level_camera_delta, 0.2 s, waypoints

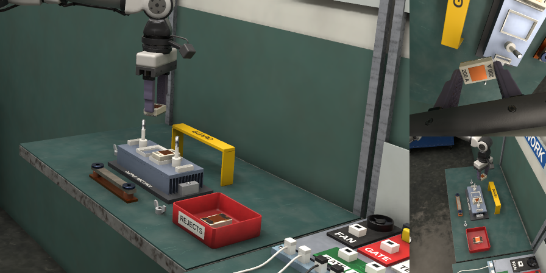R -89 395 1483, 0 100 0, -39 0 -92, 49. Camera 1310, 2 30 95, 100 -5 0

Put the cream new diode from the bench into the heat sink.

R501492470500520500490
